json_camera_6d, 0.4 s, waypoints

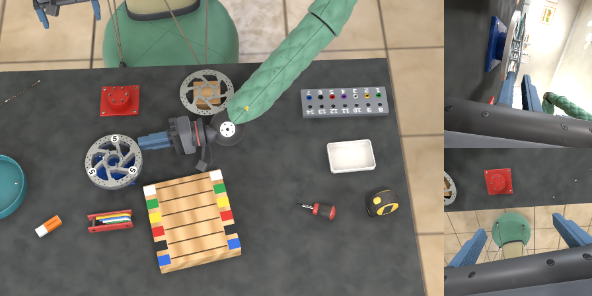R -349 -302 1663, 3 47 88, -98 18 -6, 110. L -191 -11 1754, -98 18 1, -10 -47 -88, 14. Camera 2391, -3 -48 -88
{"right": {"position": [-0.349, -0.302, 1.663], "rotation": [0.184, 0.863, -0.471, -0.982, 0.176, -0.061], "gripper": 0.110}, "left": {"position": [-0.191, -0.011, 1.754], "rotation": [0.154, 0.866, -0.475, -0.097, -0.465, -0.880], "gripper": 0.014}}

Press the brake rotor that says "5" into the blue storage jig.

{"right": {"position": [-0.350, -0.302, 1.663], "rotation": [0.184, 0.863, -0.471, -0.982, 0.176, -0.061], "gripper": 0.110}, "left": {"position": [-0.181, -0.028, 1.724], "rotation": [0.102, 0.800, -0.591, -0.176, -0.570, -0.802], "gripper": 0.014}}
